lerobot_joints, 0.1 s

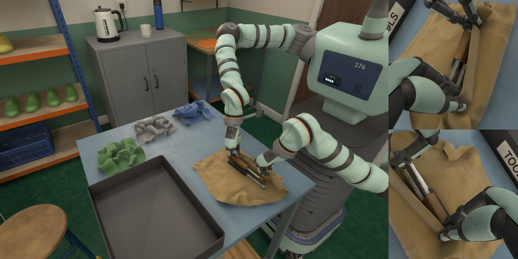R joints 101 47 -101 94 105 -52 59, 516 -67 44, -37 0 -93, 83 44 -33, 0, tips 13 35 106, 19 43 106, 3 41 105. L joints 50 19 -27 100 86 -128 73, 483 47 43, -37 0 -93, -84 44 34, 0, tips 13 -35 106, 19 -43 106, 3 -40 106. Torso joints 201. Base. Camera 935 335 576, -41 -68 -60, -85 52 -1
{"right_j1.pos": 100.9, "right_j2.pos": 47.5, "right_j3.pos": -101.4, "right_j4.pos": 94.4, "right_j5.pos": 105.0, "right_j6.pos": -52.0, "right_j7.pos": 58.7, "right_grip.pos": 0, "right_thumb_x.pos": 13.0, "right_thumb_y.pos": 34.9, "right_thumb_z.pos": 105.8, "right_index_x.pos": 19.5, "right_index_y.pos": 43.3, "right_index_z.pos": 105.9, "right_middle_x.pos": 2.9, "right_middle_y.pos": 40.8, "right_middle_z.pos": 105.2, "left_j1.pos": 50.0, "left_j2.pos": 18.9, "left_j3.pos": -26.7, "left_j4.pos": 100.0, "left_j5.pos": 86.4, "left_j6.pos": -127.7, "left_j7.pos": 73.4, "left_grip.pos": 0, "left_thumb_x.pos": 12.9, "left_thumb_y.pos": -35.4, "left_thumb_z.pos": 105.6, "left_index_x.pos": 19.3, "left_index_y.pos": -43.0, "left_index_z.pos": 105.8, "left_middle_x.pos": 2.5, "left_middle_y.pos": -40.2, "left_middle_z.pos": 105.5, "t1.pos": 201.5, "forward.pos": 0.0, "left.pos": 0.0, "turn_left.pos": 0.0}

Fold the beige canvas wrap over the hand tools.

{"right_j1.pos": 100.7, "right_j2.pos": 47.3, "right_j3.pos": -101.4, "right_j4.pos": 94.0, "right_j5.pos": 105.0, "right_j6.pos": -52.0, "right_j7.pos": 58.5, "right_grip.pos": 0, "right_thumb_x.pos": 15.8, "right_thumb_y.pos": 60.9, "right_thumb_z.pos": 94.9, "right_index_x.pos": 15.4, "right_index_y.pos": 25.7, "right_index_z.pos": 98.0, "right_middle_x.pos": 4.0, "right_middle_y.pos": 33.7, "right_middle_z.pos": 100.9, "left_j1.pos": 50.3, "left_j2.pos": 18.8, "left_j3.pos": -26.5, "left_j4.pos": 99.5, "left_j5.pos": 86.2, "left_j6.pos": -127.4, "left_j7.pos": 73.0, "left_grip.pos": 0, "left_thumb_x.pos": 14.7, "left_thumb_y.pos": -60.2, "left_thumb_z.pos": 95.1, "left_index_x.pos": 15.2, "left_index_y.pos": -24.8, "left_index_z.pos": 96.7, "left_middle_x.pos": 4.1, "left_middle_y.pos": -32.3, "left_middle_z.pos": 101.0, "t1.pos": 201.4, "forward.pos": 0.0, "left.pos": 0.0, "turn_left.pos": 0.0}
